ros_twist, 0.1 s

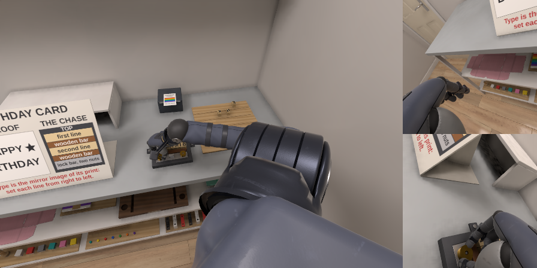R 448 -367 33, 0 1 -100, 100 -5 0, 8, tips 15 31 124, 15 63 125, 7 45 63, -10 43 56, -22 42 51. L 610 228 99, 0 0 -100, -100 0 0, 96, tips 15 12 123, 21 -106 124, 4 -106 125, -13 -107 122, -28 -104 102. Base. Head -60 48. Camera 89 -68 656, 33 -58 -75, -87 -50 0

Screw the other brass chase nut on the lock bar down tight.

right_twist: {linear: {x: 0.000, y: 0.000, z: 0.000}, angular: {x: 0.03, y: 0.04, z: -0.65}}
right_gripper: {position: 0.000}
right_thumb: {thumb_x: 0.000, thumb_y: 0.000, thumb_z: 0.000}
right_index: {index_x: 0.000, index_y: 0.000, index_z: 0.000}
right_middle: {middle_x: 0.000, middle_y: 0.000, middle_z: 0.000}
right_ring: {ring_x: 0.000, ring_y: 0.000, ring_z: 0.000}
right_little: {little_x: 0.000, little_y: 0.000, little_z: 0.000}
left_twist: {linear: {x: 0.000, y: 0.000, z: 0.000}, angular: {x: 0.00, y: 0.00, z: 0.00}}
left_gripper: {position: 0.096}
left_thumb: {thumb_x: 0.000, thumb_y: 0.000, thumb_z: 0.000}
left_index: {index_x: 0.000, index_y: 0.000, index_z: 0.000}
left_middle: {middle_x: 0.000, middle_y: 0.000, middle_z: 0.000}
left_ring: {ring_x: 0.000, ring_y: 0.000, ring_z: 0.000}
left_little: {little_x: 0.000, little_y: 0.000, little_z: 0.000}
cmd_vel: {linear: {x: 0.000, y: 0.000}, angular: {z: 0.00}}
head: {pan: 0.00, tilt: 0.00}
